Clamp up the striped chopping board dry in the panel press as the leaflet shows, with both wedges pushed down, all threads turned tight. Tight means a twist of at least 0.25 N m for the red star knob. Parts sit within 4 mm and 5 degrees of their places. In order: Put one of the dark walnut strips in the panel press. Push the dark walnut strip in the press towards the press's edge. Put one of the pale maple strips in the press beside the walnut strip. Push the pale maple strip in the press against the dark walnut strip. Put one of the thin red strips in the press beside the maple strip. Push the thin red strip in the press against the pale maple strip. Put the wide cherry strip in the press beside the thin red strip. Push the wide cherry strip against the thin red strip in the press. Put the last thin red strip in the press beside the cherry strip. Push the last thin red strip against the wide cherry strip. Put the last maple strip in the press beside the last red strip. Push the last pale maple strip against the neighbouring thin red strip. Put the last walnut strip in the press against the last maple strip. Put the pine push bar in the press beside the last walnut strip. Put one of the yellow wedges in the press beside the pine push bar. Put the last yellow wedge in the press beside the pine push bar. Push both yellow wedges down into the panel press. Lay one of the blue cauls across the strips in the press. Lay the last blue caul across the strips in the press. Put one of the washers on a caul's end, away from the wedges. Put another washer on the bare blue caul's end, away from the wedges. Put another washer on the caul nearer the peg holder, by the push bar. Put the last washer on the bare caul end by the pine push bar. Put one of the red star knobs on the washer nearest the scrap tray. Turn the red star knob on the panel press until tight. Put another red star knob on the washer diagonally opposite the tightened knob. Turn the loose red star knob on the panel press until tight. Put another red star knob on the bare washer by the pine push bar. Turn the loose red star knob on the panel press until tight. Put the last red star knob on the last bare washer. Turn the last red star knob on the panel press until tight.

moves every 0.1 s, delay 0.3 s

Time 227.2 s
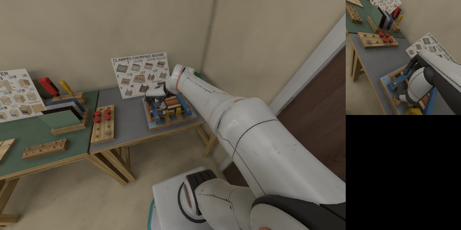C546 R474614365496600505424493565016t525540655i524593657m509562605r486557594l470555584e531535245 E481547

hold
Rt500496505i499506507m499500506
Rt500482517i500523519m498502528
Rt500466522i504541521m497530559
Rt499458516i505545511m498576564
Rt498462503i508529501m500574541
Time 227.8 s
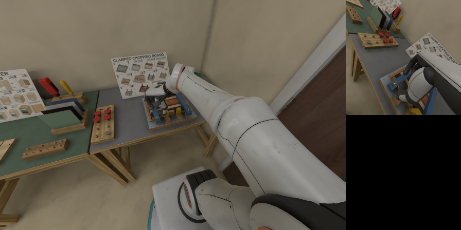C546 R474614364496600505424494565018t525539656i524594659m509561606r486557594l470555584e531535246 E481547

Rt497478497i507512498m503554513
Ri505503499m503524500
Ri502503499
hold
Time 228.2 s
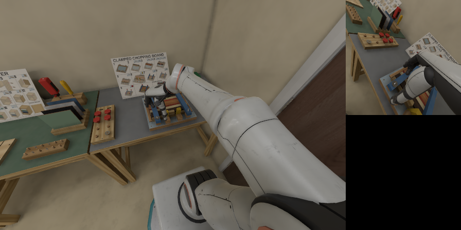C546 R474614365496600505424494565106t524499679i528642679m506611675r486557594l470555584e531535246 E481547

R500495500
R498486500
R490484497500498500500t500510501i500495500m500495500
R473495492499495499500t500515501i500490500m500489500
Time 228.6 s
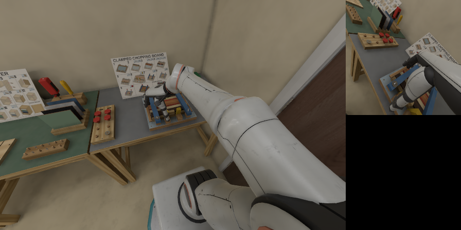C546 R474614365496600505424494565137t521485675i533646678m509649678r486557594l470555584e531535246 E481547

R459506489499493499500t500515501i500490500m500488500
R454512488499492500500t500513500m500488500
R454513487499492500500t500513500i501494499m500488500
R453513487499492500500t500514500i500490500m500488500
